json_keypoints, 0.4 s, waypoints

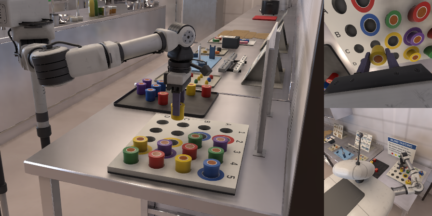R 741 -1 107, -1 1 -100, 3 -100 -1, 41. Base. Camera 1018 -999 487, -29 89 -34, 95 32 2
{"arm": {"points": [741.9, -2.0, 227.1, 740.5, 29.7, 107.3, 742.1, -31.7, 106.8]}, "base": [0.0, 0.0, 0.000]}

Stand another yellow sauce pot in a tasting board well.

{"arm": {"points": [742.1, -59.9, 207.5, 741.2, -34.0, 87.5, 742.3, -85.5, 87.4]}, "base": [-0.6, 0.3, 0.000]}
